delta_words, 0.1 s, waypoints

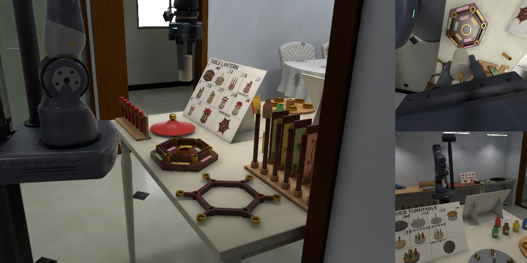R -33 158 1054, -1 100 0, 51 0 86, 37. Base. Camera 483, 0 33 94, 100 -1 0

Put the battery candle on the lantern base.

R left 1 tipaway 0 close 9 B524464509
